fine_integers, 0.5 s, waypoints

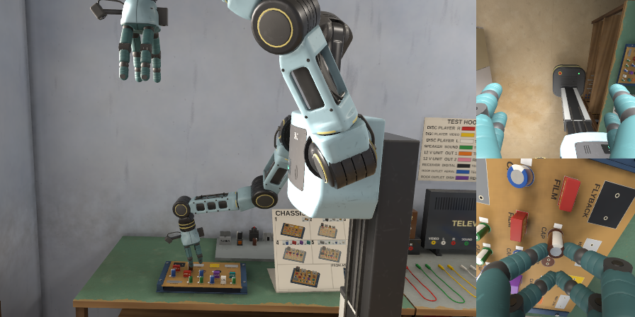R 389 -445 68, -21 -4 -98, 21 -98 0, 11, tips 18 -13 130, 19 14 130, -19 5 130, -19 -5 130. L 460 182 730, 0 0 -100, 0 -100 0, 112, tips 19 66 131, 19 -66 131, -19 -66 131, -19 66 131. Base. Camera 308 956 702, -5 -98 -17, -100 4 3
38906,-44536,6768,30870,3294,-3351,1132,1803,-1331,13017,1857,1421,12991,-1857,477,12977,-1857,-462,12981,45964,18193,72978,-31414,-15,22,11170,1857,6609,13105,1857,-6607,13105,-1857,-6607,13105,-1857,6613,13102,0,0,0

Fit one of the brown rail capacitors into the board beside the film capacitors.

38848,-44507,5868,30871,3308,-3411,0,1826,1191,11671,2057,-2340,10408,-1857,-2916,10307,-1857,2998,10202,46002,18197,72962,-31406,-16,28,11170,1857,6609,13105,1857,-6607,13105,-1857,-6607,13105,-1857,6613,13102,-11,-3,0
